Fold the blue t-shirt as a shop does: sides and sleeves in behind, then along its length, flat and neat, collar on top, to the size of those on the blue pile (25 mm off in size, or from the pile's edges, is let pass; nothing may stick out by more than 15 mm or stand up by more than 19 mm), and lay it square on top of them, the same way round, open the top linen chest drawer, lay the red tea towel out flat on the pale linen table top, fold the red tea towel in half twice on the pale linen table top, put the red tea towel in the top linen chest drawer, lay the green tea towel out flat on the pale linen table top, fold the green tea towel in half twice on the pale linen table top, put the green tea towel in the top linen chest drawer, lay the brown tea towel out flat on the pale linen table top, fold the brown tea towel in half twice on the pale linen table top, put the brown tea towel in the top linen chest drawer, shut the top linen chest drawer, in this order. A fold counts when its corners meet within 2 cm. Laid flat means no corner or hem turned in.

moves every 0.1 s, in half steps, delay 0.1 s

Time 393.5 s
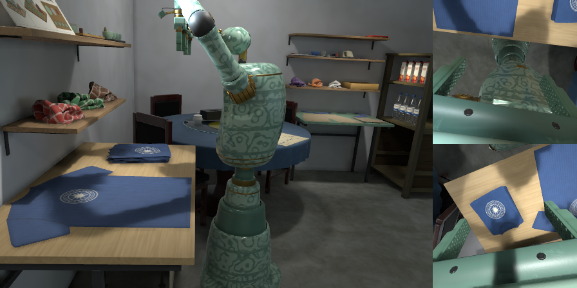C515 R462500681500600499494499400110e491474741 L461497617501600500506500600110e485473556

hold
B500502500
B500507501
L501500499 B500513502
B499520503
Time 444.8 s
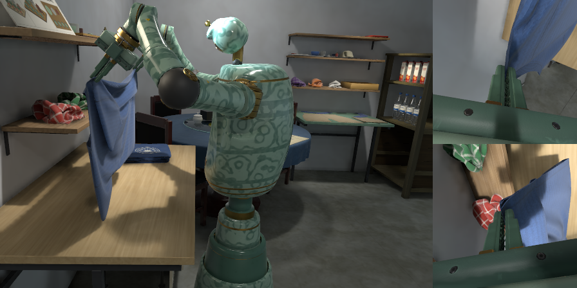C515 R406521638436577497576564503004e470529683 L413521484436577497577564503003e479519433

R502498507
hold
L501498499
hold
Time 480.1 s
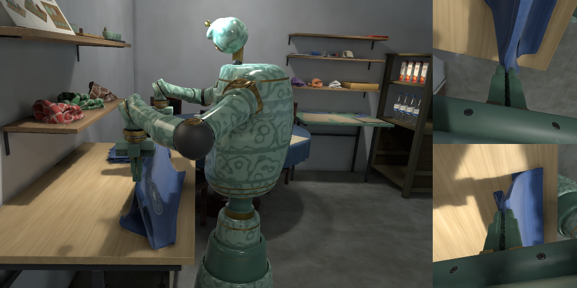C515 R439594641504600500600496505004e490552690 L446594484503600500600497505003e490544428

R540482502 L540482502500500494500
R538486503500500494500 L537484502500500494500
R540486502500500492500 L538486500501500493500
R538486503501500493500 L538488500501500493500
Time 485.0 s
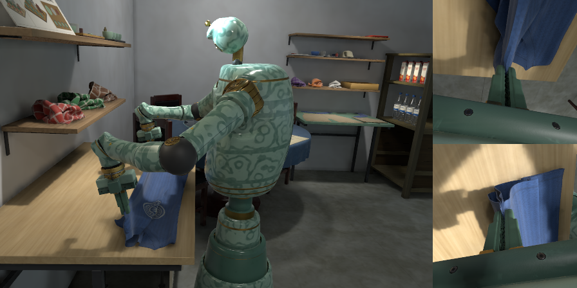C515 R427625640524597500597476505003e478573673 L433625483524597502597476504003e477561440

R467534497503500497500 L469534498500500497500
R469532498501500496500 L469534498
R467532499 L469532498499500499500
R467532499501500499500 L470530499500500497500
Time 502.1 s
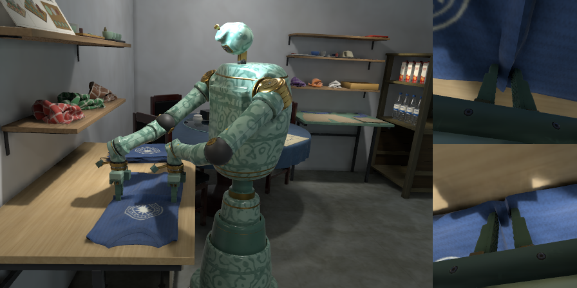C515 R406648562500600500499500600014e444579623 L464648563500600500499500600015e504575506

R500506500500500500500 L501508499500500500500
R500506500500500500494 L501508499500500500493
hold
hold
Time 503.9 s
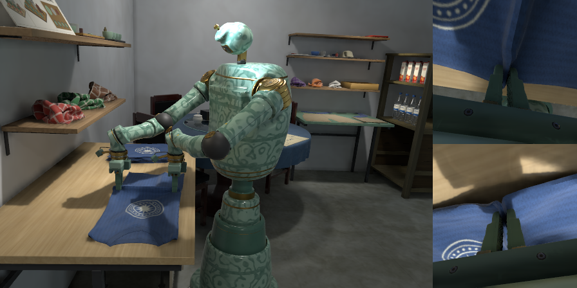C515 R406635562499600500499500600008e441578626 L464635563500600500499500600008e502568502

R500460500 L501460501
R501460501 L501460501
R501458501 L501460501
R501462501 L501462501
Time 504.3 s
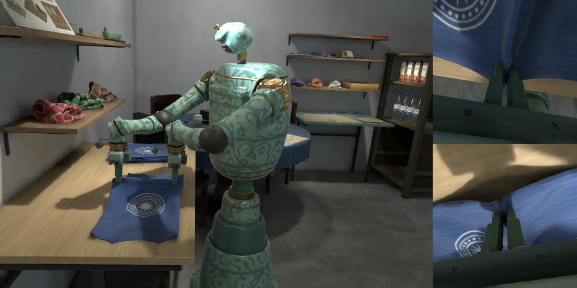C515 R406626562499600499499501600008e439576627 L464626563500600500499500600008e500562501

R500476500 L501476499
hold
hold
hold
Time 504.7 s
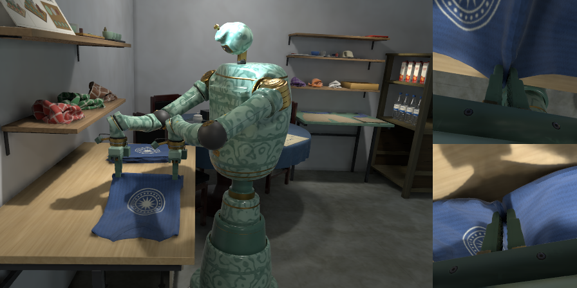C515 R406623562500600500499500600008e438575627 L464624563500600500499500600008e499560500

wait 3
R501480501 L501480501
R501462501 L501462501
R500452503 L501452501499502499500
R501454501 L501454501e489472497
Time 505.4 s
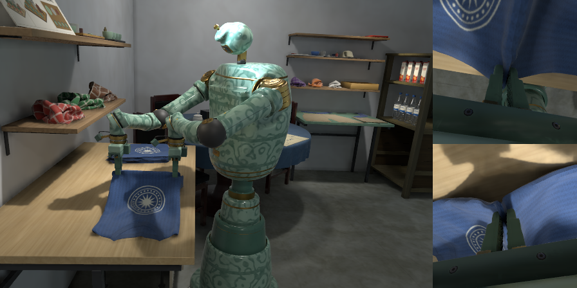C515 R406619562499600499499500600008e437573627 L464619563500600500499500600008e498556499

R500454500 L500454500
R500456503500502497500 L500456500
R500454503499502499500 L500456500497500500500
R500456503 L501456501
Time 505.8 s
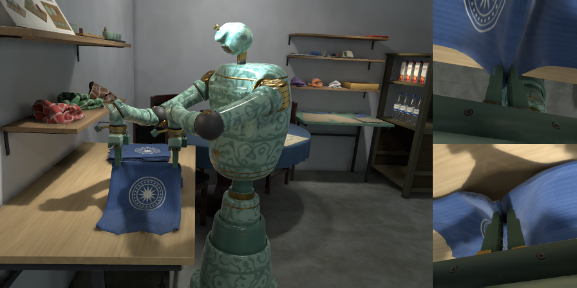C515 R406609563500600499500501600008e434569628 L464609562500600500500500600008e496549498

R501458501 L503456500
R501458501499502499500 L501456499499502499500
R501458501 L501460499
R500458503 L500458500497502500500
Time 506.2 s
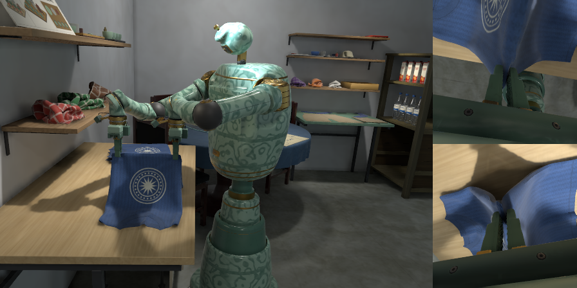C515 R406600563500600498501502600008e431564629 L464600562500600498501502600008e494541498

R500458503497500500500 L501460501497502500500e496472502
R501460501497502500500 L503460500497502500500
R500460503e483466512 L501460499497502500500
R500462503497502500500e482464510 L501460499497502500500
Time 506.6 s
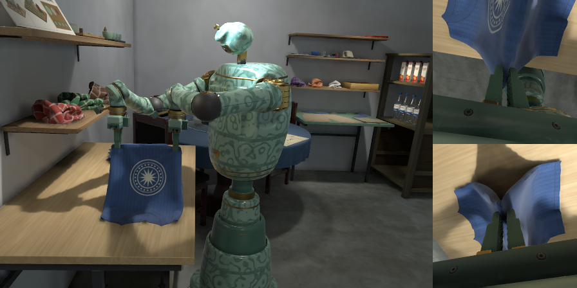C515 R406592563500600496502504600008e428558630 L464591562500600496502504600008e493534498

R500460503e486470509 L501462499497502500500
R502460504497502500500 L501462499497502500500
R502462504497502500500 L500462497496504499500
R502462504497504500500 L500460497496504499500
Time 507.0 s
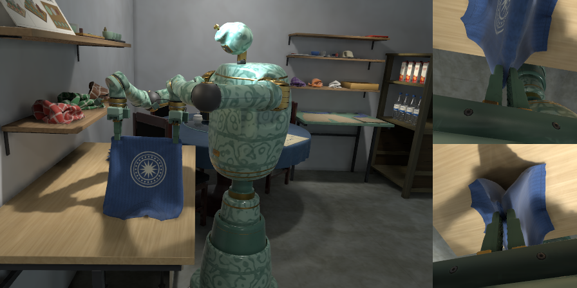C515 R406583564499600494503506600008e425553632 L464583562500600495503505600008e493527499

R500460506496506499500 L501460496494504500500
R502460507494506500500 L501460493494506500500
R503460508494508500500 L500460492494510500500
R502460510492510500500 L498460490492510500500
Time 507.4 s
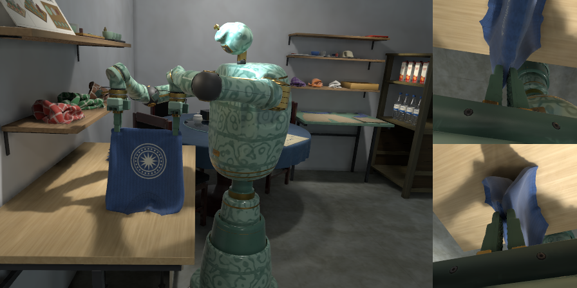C515 R406575565499600491507509599008e423547635 L464575560500600491508509599008e494519500

R500460511492512500500 L498462487490510502500e502470507
R502460513492512500500 L498462487490512502500e502474504
R503460514490512502500 L500460486490514502500
R505462513490514502500 L500462486490514502500
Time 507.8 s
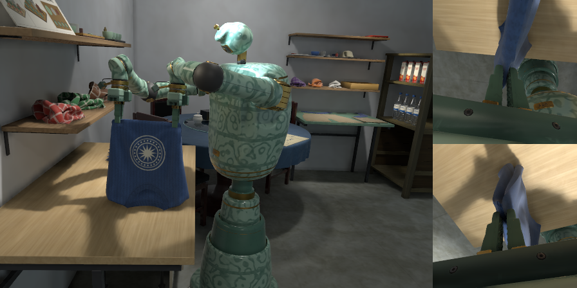C515 R406567567497599485516515598008e422543640 L463567558497599485516515598008e495513500

R505464513490514502500 L498464484489516500500
R503466514490516502500 L495466485487516502500
R505468515490516502500e495496523 L495468485489516503500
R505470515489516503500e495498523 L497470483489516503500
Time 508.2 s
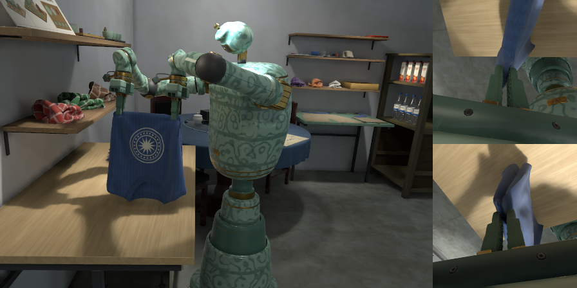C515 R406560570493597478527523594008e420541645 L462560554494597478527523594008e496507501

R507472513489516503500 L495472482489516503500
R506474514489516503500 L495474482490516504500
R507478515490516502500 L497476483490516504500
R509482514492516503500 L495482485490516504500
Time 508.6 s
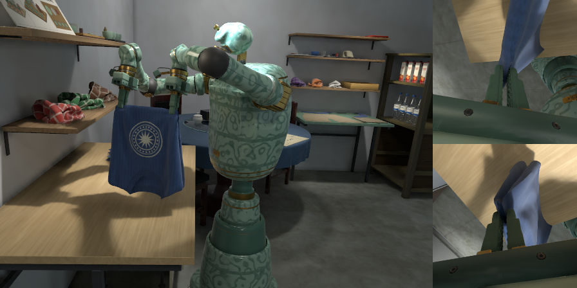C515 R407554573488595471536531588008e420540651 L461554550488595472536530588008e498503500

R509482511492516503500 L494484483490516504500
R509486511490518504500 L492484482490518504500
R510486512492518506500 L492484482490518504500
R510486512493518504500 L491486480489518506500
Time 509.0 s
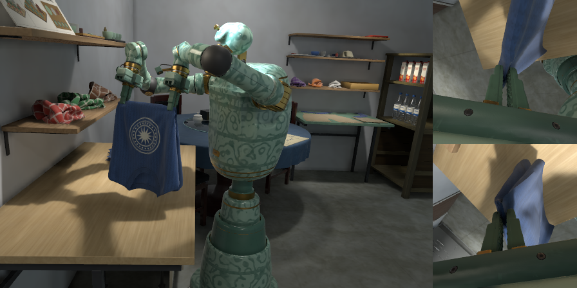C515 R409551575481592467546538580008e419538655 L459551547482593468546537580008e500503499

R512486511493518504500 L492486479490518507500
R513488510490518504500 L491488478492518506500e514504483
R514488508492520506500 L489488476492520506500e514506483
R514488511492522506500 L488488478490522507500
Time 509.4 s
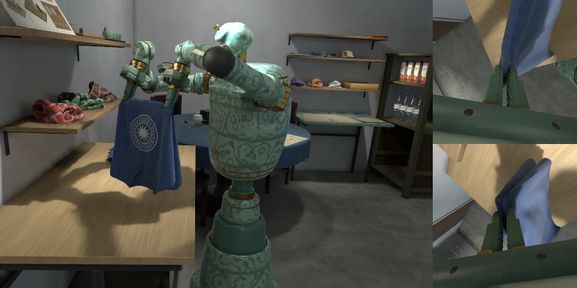C515 R411548577473589464554545571007e419536659 L457548542473590465554544571007e503504496

R516488509492522506500 L487488476490522507500
R517490508493522507500 L487490476492522506500
R517492508493522507500 L485492475493522507500
R519492507493522507500 L484492476493522510500
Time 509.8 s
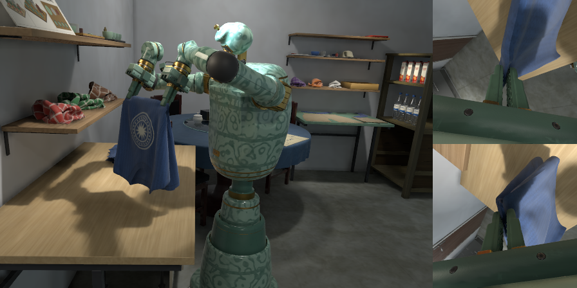C515 R414546579462586465563552558007e419532661 L454546537463586465563551558007e505510491

R521494507493522507500 L484494476493524510500
R523494505495524509500e500472492 L481494476492524509500
R523496505495524509500 L481496476492524509500
R521498504495522509500 L482498478493522510500
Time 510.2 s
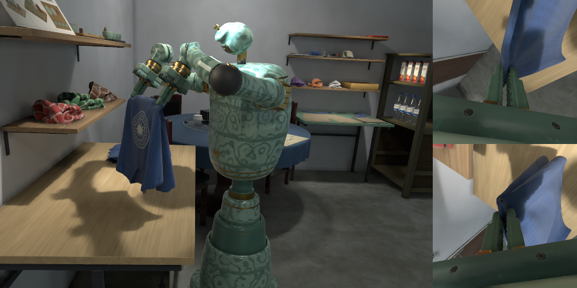C515 R419545580451581468568558544007e419526660 L450545532452581468568558544007e507520486

R513498504497516506500 L488498486496514507500
R504498501499506501500
hold
hold
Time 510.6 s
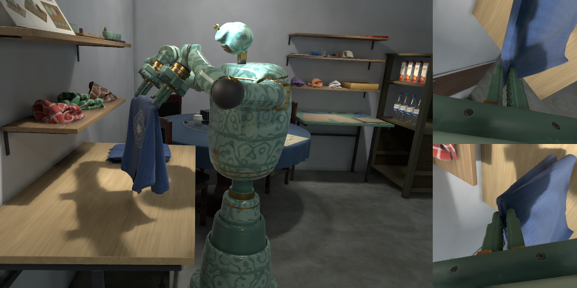C515 R421545581446579471569562537007e420523659 L448545529446579471569562537007e508525485

L501500501500502500500
hold
R503498500
hold
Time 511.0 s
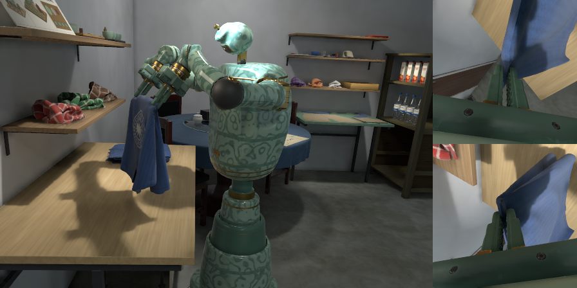C515 R421545581446579471569562537007e420523659 L448545529446579471570562537007e508525485

B499497499
B497493496
B496488492
B494482488
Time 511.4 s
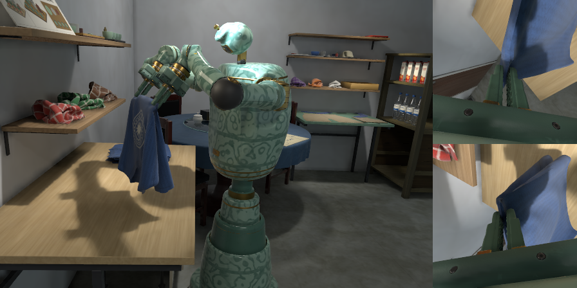C515 R420545583446579471570561537007e420523663 L447545532445579472570561537007e506525488

B492477485
B490473483
B488469480
B487465477
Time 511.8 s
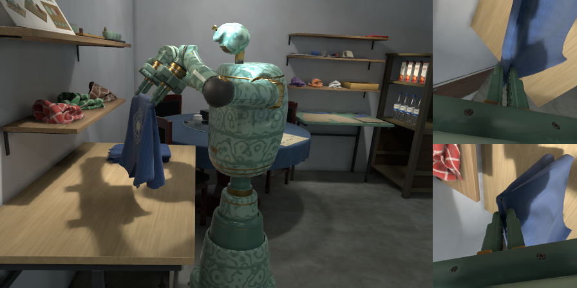C515 R418545600444579474571561534007e421523680 L442545547444579474572561533007e499525501

B486461474
B484458473
B483455471
B482453469
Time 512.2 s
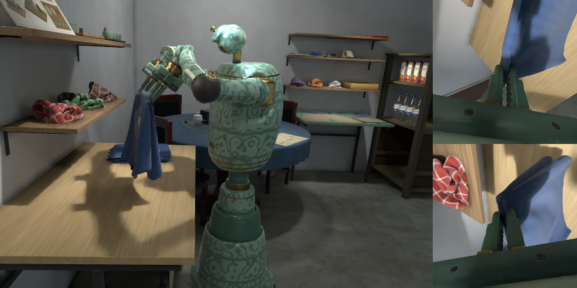C515 R415545627443579478574561528007e425523708 L436545572443579479574561528007e488525523

B482452468
L501498499 B481450467
B481450468
B480450467
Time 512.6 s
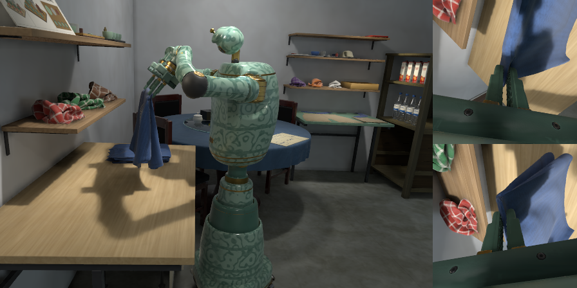C515 R415545660441579484576561521007e433523740 L430545604441579484576561520007e478525550

B481451468
B482452469
B482453469
B483456471
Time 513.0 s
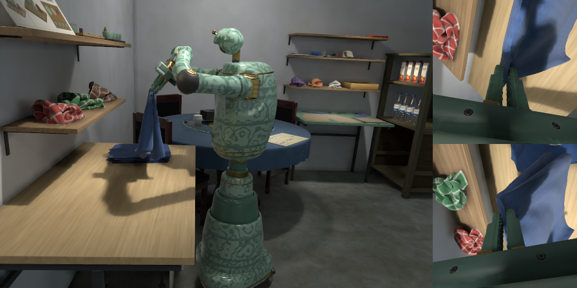C515 R419545694439579489578562514007e444523771 L429545636439579490578561513007e471525578

B485459473
B486462475
B487465477
B488469480
